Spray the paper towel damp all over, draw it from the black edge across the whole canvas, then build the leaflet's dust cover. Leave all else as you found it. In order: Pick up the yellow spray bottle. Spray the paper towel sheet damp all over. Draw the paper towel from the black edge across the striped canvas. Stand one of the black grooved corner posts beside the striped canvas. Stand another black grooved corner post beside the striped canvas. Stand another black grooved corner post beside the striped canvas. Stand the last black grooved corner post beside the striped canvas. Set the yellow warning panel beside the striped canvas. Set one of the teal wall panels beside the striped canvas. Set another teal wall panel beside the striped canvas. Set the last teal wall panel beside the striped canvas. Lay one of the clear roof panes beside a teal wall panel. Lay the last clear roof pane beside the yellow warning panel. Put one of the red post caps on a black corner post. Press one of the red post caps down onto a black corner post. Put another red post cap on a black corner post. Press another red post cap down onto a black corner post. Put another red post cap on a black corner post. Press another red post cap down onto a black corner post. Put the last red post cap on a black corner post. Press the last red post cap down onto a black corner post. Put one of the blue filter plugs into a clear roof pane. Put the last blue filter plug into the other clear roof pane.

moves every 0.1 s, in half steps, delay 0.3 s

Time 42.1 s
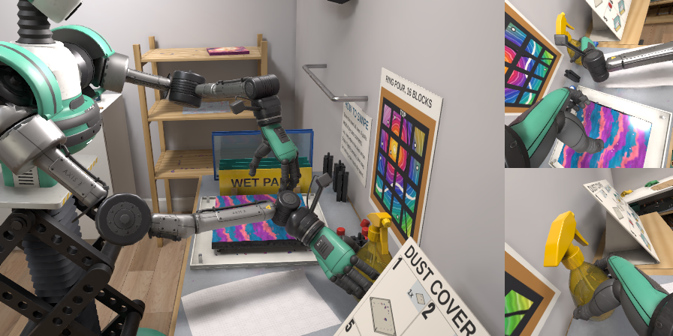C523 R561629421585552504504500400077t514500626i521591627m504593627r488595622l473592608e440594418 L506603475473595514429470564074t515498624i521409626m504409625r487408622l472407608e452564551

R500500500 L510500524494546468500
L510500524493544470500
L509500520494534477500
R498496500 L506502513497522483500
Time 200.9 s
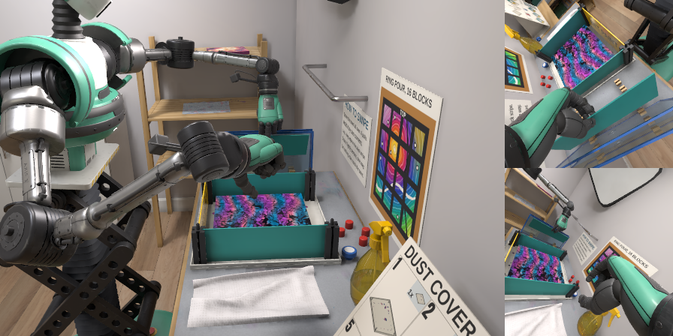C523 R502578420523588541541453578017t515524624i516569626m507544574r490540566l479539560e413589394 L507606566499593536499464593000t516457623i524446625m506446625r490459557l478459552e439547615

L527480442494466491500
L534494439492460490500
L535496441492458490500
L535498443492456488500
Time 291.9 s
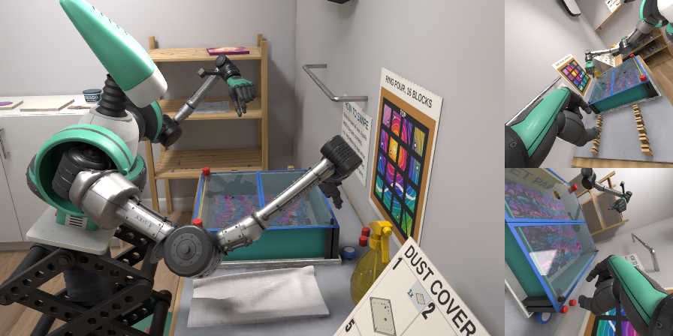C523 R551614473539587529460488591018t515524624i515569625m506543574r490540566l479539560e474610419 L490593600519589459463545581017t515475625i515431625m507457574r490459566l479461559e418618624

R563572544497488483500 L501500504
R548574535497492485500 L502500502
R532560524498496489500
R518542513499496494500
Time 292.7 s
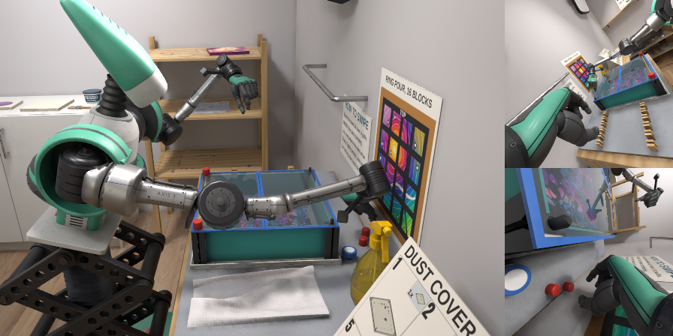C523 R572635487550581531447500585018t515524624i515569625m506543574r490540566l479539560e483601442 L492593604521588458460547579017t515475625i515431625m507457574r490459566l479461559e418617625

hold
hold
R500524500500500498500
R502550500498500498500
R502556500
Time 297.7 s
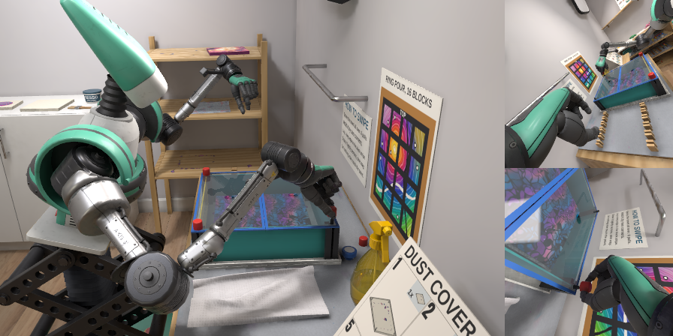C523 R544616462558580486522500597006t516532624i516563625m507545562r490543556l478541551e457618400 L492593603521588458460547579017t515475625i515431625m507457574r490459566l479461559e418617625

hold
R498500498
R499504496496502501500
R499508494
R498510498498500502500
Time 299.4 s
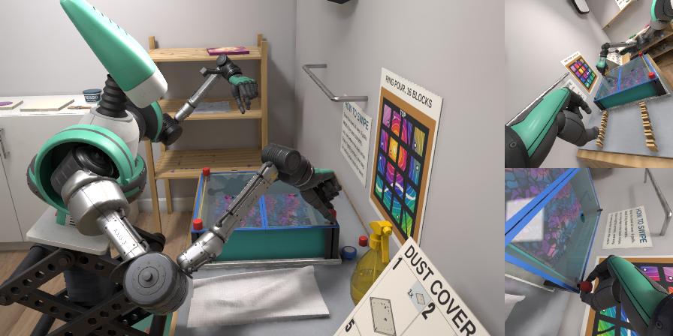C523 R544618461557580484523503597006t516533624i515563626m507545563r490543556l478541551e456618400 L492593603521588458460547579017t515475625i515431625m507457574r490459566l479461559e418617625

R504496501498500500500
R504500503
hold
R502500500500500498500
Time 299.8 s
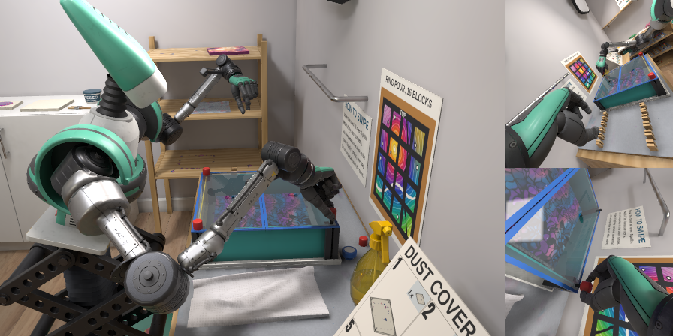C523 R544617461557580484523503597006t516533624i515564626m507545563r490543556l478541551e457617400 L492593603521588458460547579017t515475625i515431625m507457574r490459566l479461559e418617625

hold
hold
hold
R498502500500500498500
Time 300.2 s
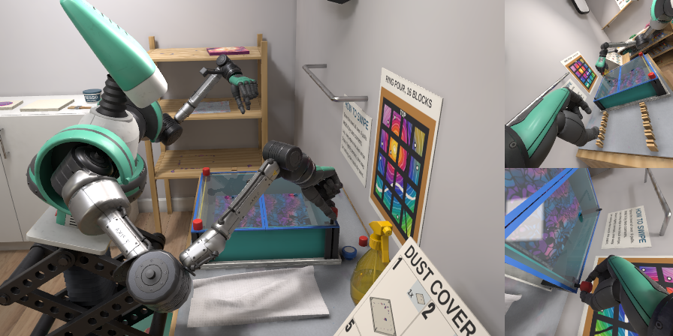C523 R545617461558580484523503597006t516533624i515564626m507545563r490543556l478541551e457617401 L492593603521588458460547579017t515475625i515431625m507457574r490459566l479461559e418617625

R496506497501500494500
R496508497499500492500
R498510498
R498510500
R500510500
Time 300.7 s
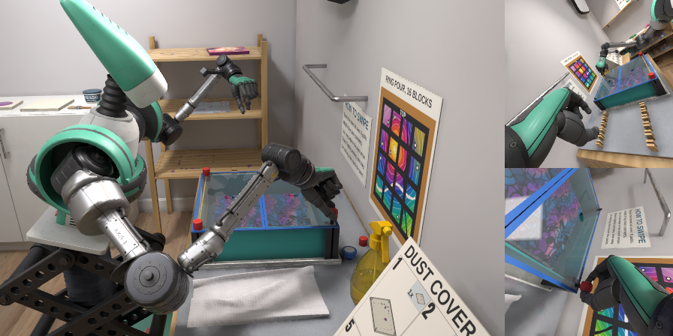C523 R545618461560578484523502597006t516533624i515564626m507545563r490543556l478541551e455618399 L492593603521588458460547579017t515475625i515431625m507457574r490459566l479461559e418617625

R500510500
R500510500
R500508500
R500504500
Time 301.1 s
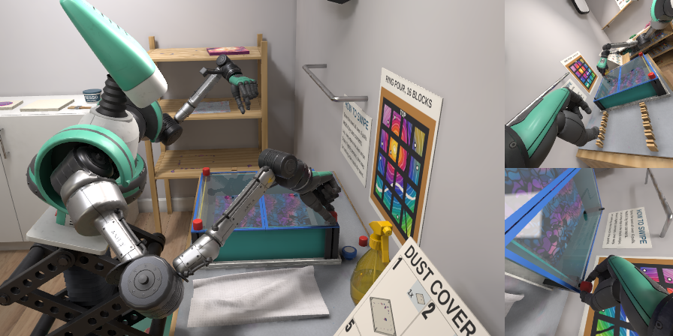C523 R545620461561577484523502597006t516533624i515564626m507545563r490543556l478541551e454619399 L492593604521588458460547579017t515475625i515431625m507457574r490459566l479461559e418617625

hold
hold
Rt500503499i501496499
Rt501500500i500499500
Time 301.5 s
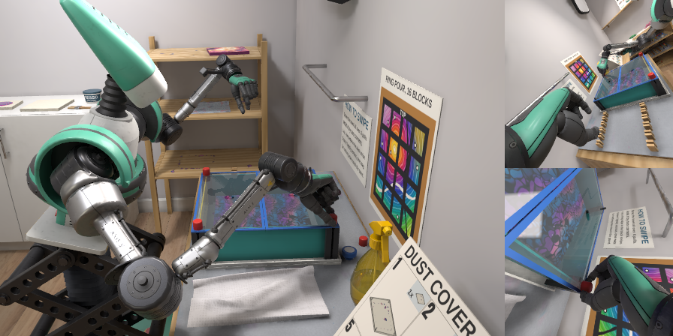C523 R544621461561577484523502597006t516533624i515564626m507545563r490543556l478541551e454619399 L492593603521588458460547579017t515475625i515431625m507457574r490459566l479461559e418617625

Rt500499500i500501500
Rt500499500i500502500
Rt500498500i500503500
Rt500497500i500503500
Rt500495500i500506500m500500502r500499502l500500502
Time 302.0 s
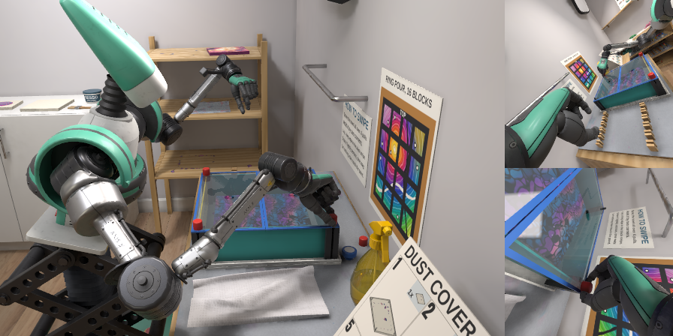C523 R544621461561577484523502597008t516531624i515564626m507545563r490543556l478541551e454619399 L492593603521588458460547579017t515475625i515431625m507457574r490459566l479461559e418617625

Rm500499507r500498506l500499503
Rt500497500i500505500m500500505r500499505l501498506
Rm500500503r500499503
Rm500500502r500500502l500500503
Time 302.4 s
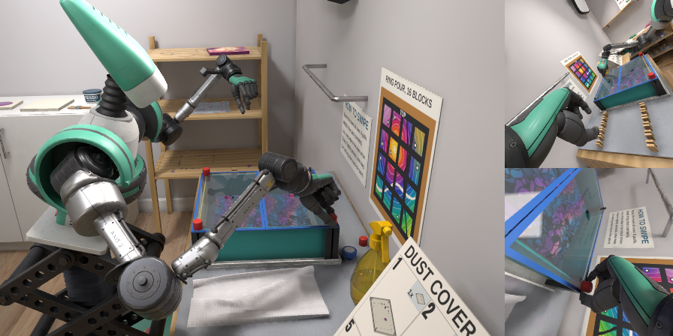C523 R544621461561577484523502597014t515527624i515567625m507545564r490542557l478541552e454619399 L492593603521588458460547579017t515475625i515431625m507457574r490459566l479461559e418617625

Rr500500502l500500502
Rm500500502r500500502l500500502
Rm500500502r500500502
Rm500500502r500500502
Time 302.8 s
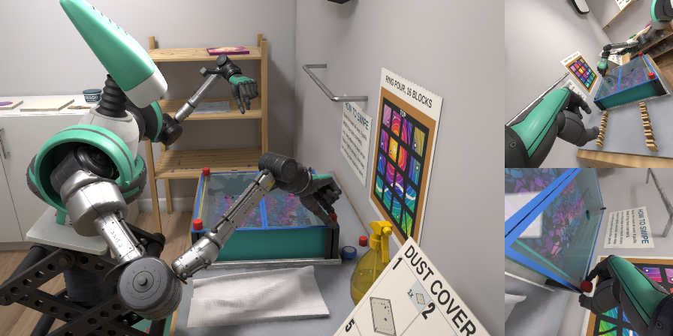C523 R544621461561577484523502597017t515525624i515570625m507544570r490541563l478539558e454619399 L492593603521588458460547579017t515475625i515431625m507457574r490459566l479461559e418617625

R500490500i501501500m500500502l500500501
R500472500i501500500m499500502r500499501
R502462502501500504500i500499500r500499501
R503470505505500515500i500498500m500500502
R505482507507500528500
R508492510509500538500
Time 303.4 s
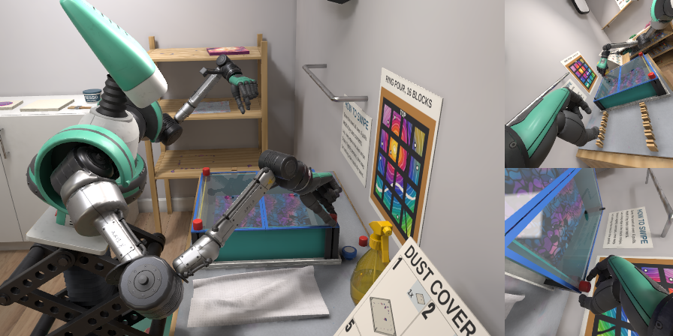C523 R544619461561577484523502597017t515525624i516571625m506544573r490541565l478539559e455619399 L492593603521588458460547579017t515475625i515431625m507457574r490459566l479461559e418617625

R510496514512500545500
R509498516514500547500
R510496514512500547500
R508498512510500543500
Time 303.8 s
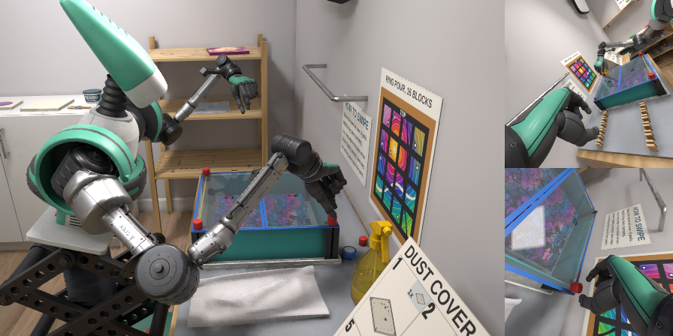C523 R545615462546588488523502597016t515525624i516569625m506544574r490540566l478539560e462615404 L492593603521588458460547579017t515475625i515431625m507457574r490459566l479461559e418617625

R508498510508500534500
R507500507507500526500
R503500505505500517500
R500500502
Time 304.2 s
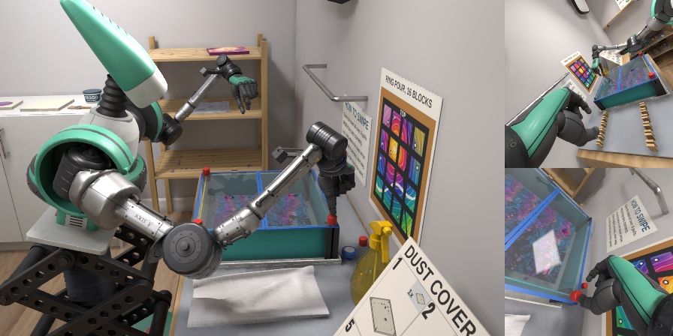C523 R546615465514599497522500598016t515525624i516569625m507544574r490540566l478539560e472609414 L492593603521588458460547579017t515475625i515431625m507457574r490459566l479461559e418617625

hold
hold
hold
R500502500
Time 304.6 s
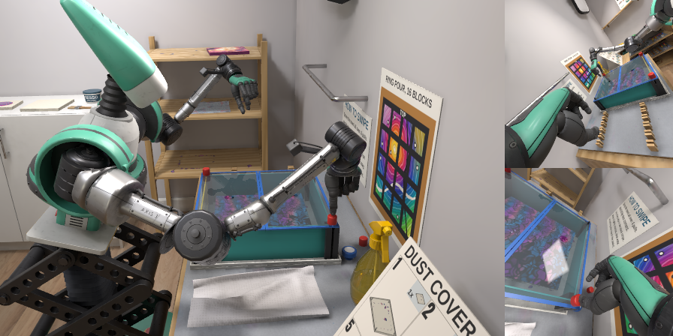C523 R546615467501600500522500598016t515525624i516569625m507544574r490540566l478539560e475607419 L492593603521588458460547579017t515475625i515431625m507457574r490459566l479461559e418617625

R500508500
R500512500
R500518500i499500500
R500522500
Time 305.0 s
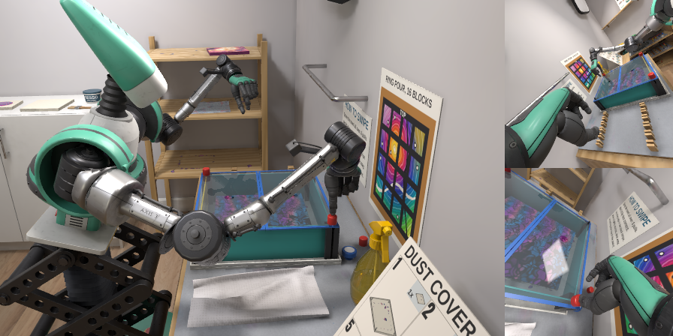C523 R546616467501600500522500598016t515525624i516569625m507544574r490540566l478539560e475607418 L492593603521588458460547579017t515475625i515431625m507457574r490459566l479461559e418617625

R502528498t499499501
R502530498
R502534498t500498501
R504536499
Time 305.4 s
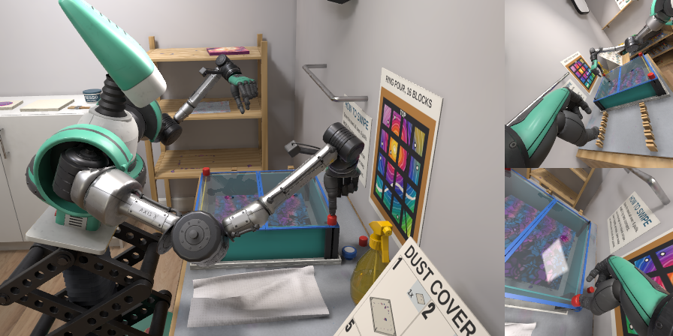C523 R546616467502600500522500597016t515526624i515569625m507544574r490540566l478539560e475607418 L492593604521588458460547579017t515475625i515431625m507457574r490459566l479461559e418617625

R504538499
hold
Rt501497502
hold
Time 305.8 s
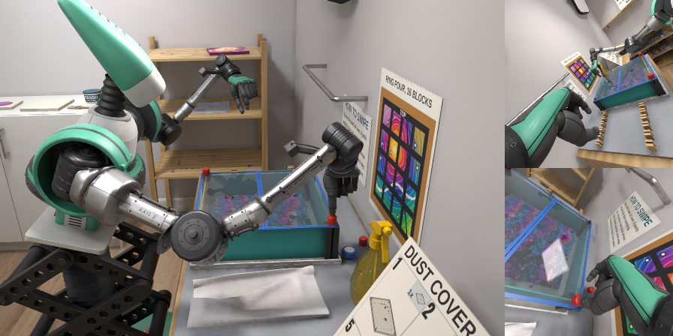C523 R546616467502600499522500597015t514526624i515569625m507544574r490540566l478539560e475607418 L491593604521588458461547579017t515475625i515431625m507457574r490459566l479461559e418617624

Rt502497502
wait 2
R505494497t502496501
R505484497
R504474499
R498472500t499501499
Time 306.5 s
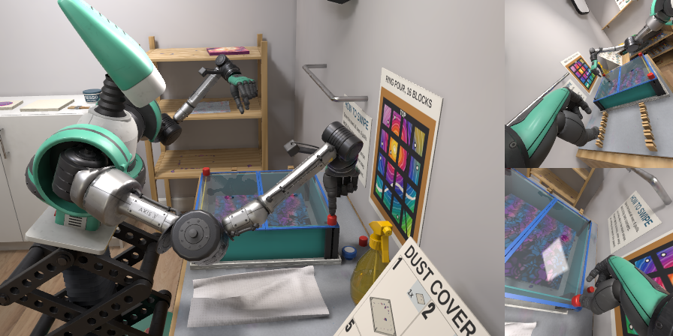C523 R546616467502600499522501597015t514526624i515569625m507544574r490540566l478539560e475607419 L491593604521588458461547579017t515475625i515431625m507457574r490459566l479461559e418617625

R496478499t499502499
hold
hold
hold
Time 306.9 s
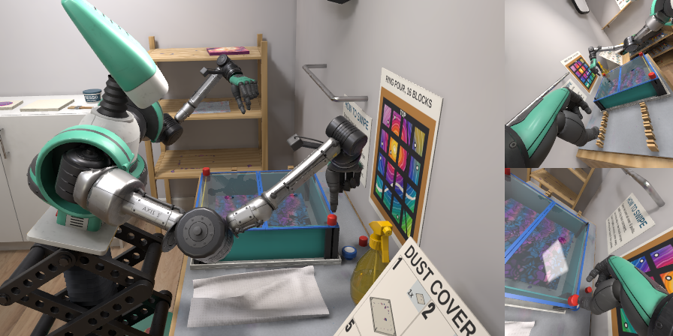C523 R547612467501600500522500598019t516522625i515569625m507544574r490540566l478539560e476605419 L492593603521588458460547579017t515475625i515431625m507457574r490459566l479461559e418617625

R515500509499490492500t500497500i500503500
R530504516501480482500
R544522524501468474500
R554544526500462469500
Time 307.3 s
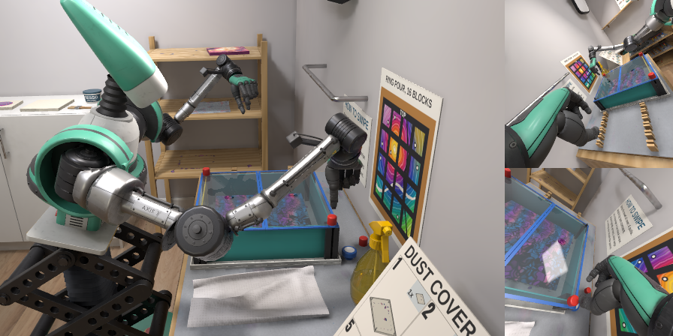C523 R547611466502600500522499598017t515524624i515569625m507544574r490540566l478539560e477604420 L492593603521588458460547579017t515475625i515431625m507457574r490459566l479461559e418617625

R558554529500460465500
R556554529502460466500
R550560526502464468500
R543564520501470474500
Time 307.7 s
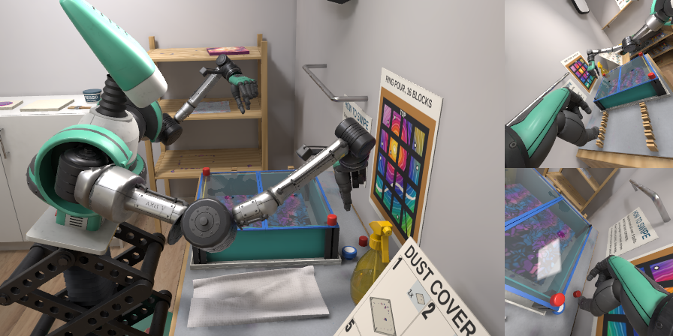C523 R556615471517598502501498600022t515521624i515572625m507544575r490540566l478539560e479603425 L492593603521588458460547579017t515475625i515431625m507457574r490459566l479461559e418617625

R526558511501482484500
R509542504501492492500
R502528500
R500514500
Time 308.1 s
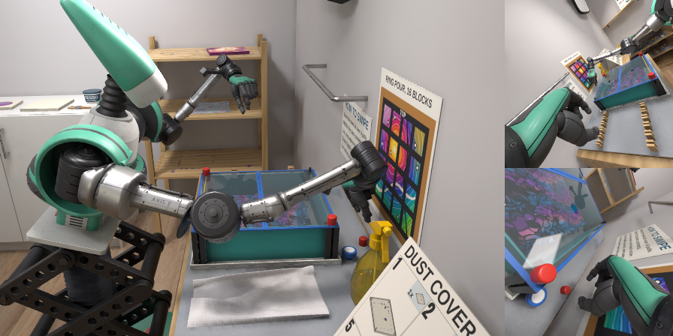C523 R567628476537592510475499597022t515521624i515572625m507544575r490540566l478539560e481603433 L492593603521588458460547579017t515475625i515431625m507457574r490459566l479461559e418617625

R500508500
hold
hold
hold
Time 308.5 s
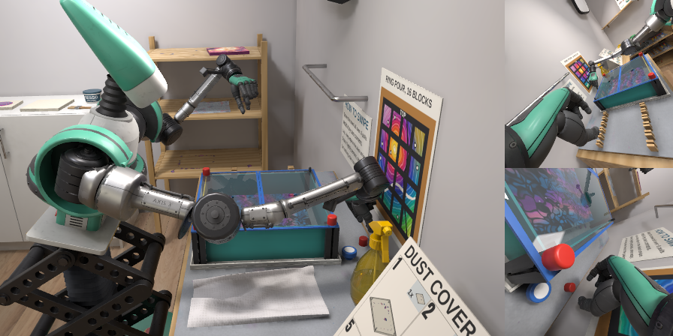C523 R569634477539591512472500596022t515521624i515572625m507544575r490540566l478539560e481605434 L492593603521588458460547579017t515475625i515431625m507457574r490459566l479461559e418617625

R498518500498498500500
R496536499
R498544500
R498538498
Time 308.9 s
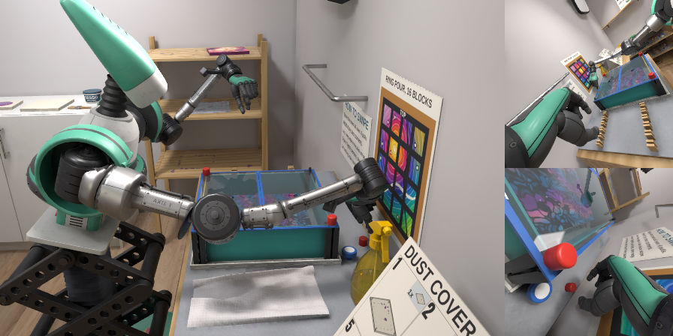C523 R569635477539591512472500596022t515521624i515572625m507544575r490540566l478539560e481605434 L492593603521588458460547579017t515475625i515431625m507457574r490459566l479461559e418617625

R498532500
R500524500
R500514500
hold
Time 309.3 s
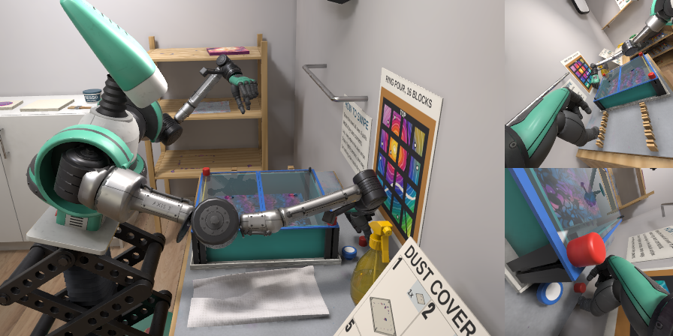C523 R568644477539591511471501596022t515521624i515572625m507544575r490540566l478539560e480609435 L492593603521588458460547579017t515475625i515431625m507457574r490459566l479461559e418617625

hold
Rt500505500i500496500
hold
Rt500505500i500495500
Rt500504500i500495500
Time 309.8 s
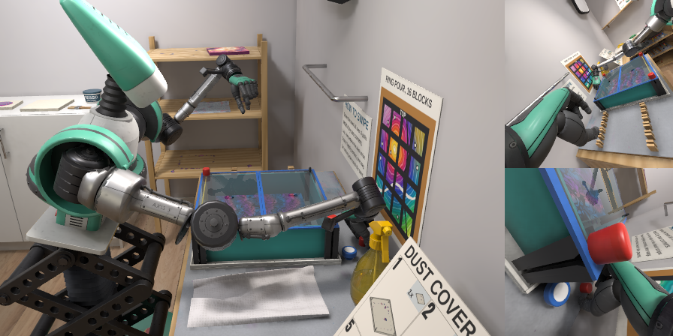C523 R569646477540591511471501596022t515521624i515572625m507544575r490540566l478539560e479610435 L492593603521588458460547579017t515475625i515431625m507457574r490459566l479461559e418617625

Rt500504500i500495500
Rt500504500i500494500
Rt500504500i501494500
Rt500504500i501493500
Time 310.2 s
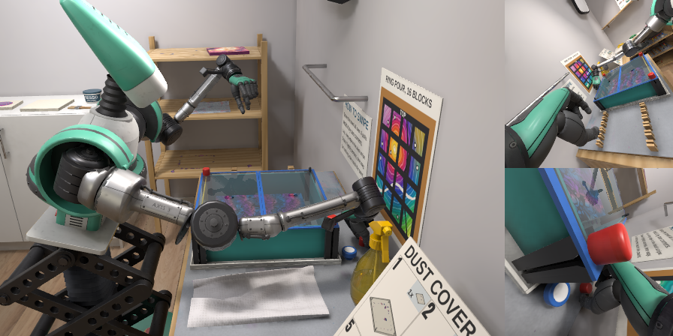C523 R569646477540591511471501596014t515527624i515569626m507544574r490540566l478539560e479610435 L492593604521588458460547579017t515475625i515431625m507457574r490459566l479461559e418617625

Rt500504500i501492499
Rt500504500i501491499
Rt500503499i501492498
Rt501510497i502486496m500500497r500501498l501500498
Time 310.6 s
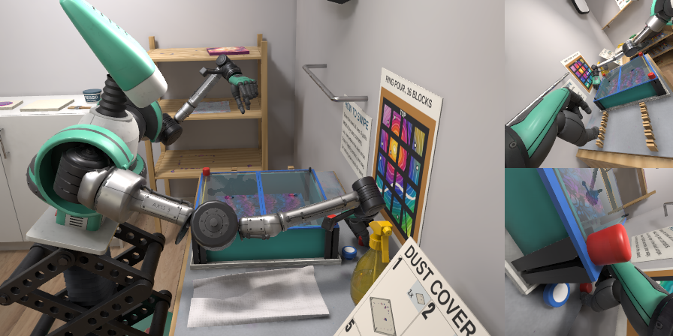C523 R568646477540591512471500596009t515531624i515566626m507544574r490540566l478539560e479610435 L492593604521588458460547579017t515475625i515431625m507457574r490459566l479461559e418617625

Rt502516494i504481493r500500497
Rt502518494i503481493m500500497r500500497l501500497
Ri503480493m500500497r500500497
Rm500500497r500500497l501500498
